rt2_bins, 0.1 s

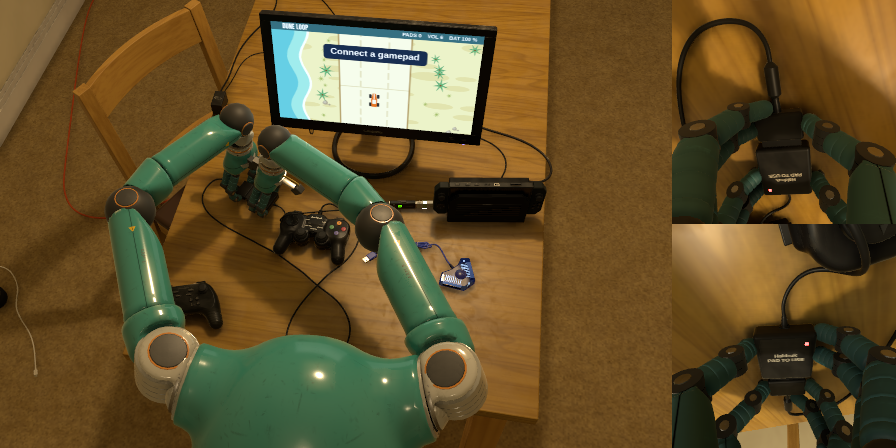R 619 169 770, 9 21 -97, -91 41 0, 47, tips 0 -31 145, 12 33 146, -12 33 146. L 653 232 771, 2 11 -99, 83 -56 -5, 30, tips 0 23 145, 12 -18 146, -12 -30 146. Base. Camera -332 -149 2097, 55 10 -83, 8 -99 -6

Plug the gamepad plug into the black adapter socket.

0 128 128 128 128 128 128 189 128 128 128 128 128 128 128 128 128 128 128 128 125 128 126 225 128 127 128 128 129 128 128 129 128 128 128 128
